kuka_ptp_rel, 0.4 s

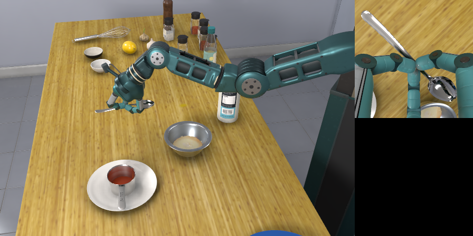R joints 64 58 51 12 -62 132, 364 -627 1026, -13 -38 -91, -90 43 -5, 1, tips 0 -6 135, 10 6 137, -8 5 136. Torso joints 701. Camera 1088 90 1749, -65 -46 -61, -58 82 0

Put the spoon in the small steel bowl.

PTP_REL {A1 0.42, A2 -5.49, A3 10.88, A4 3.21, A5 -3.84, A6 -0.23}
GRIP(0.0)
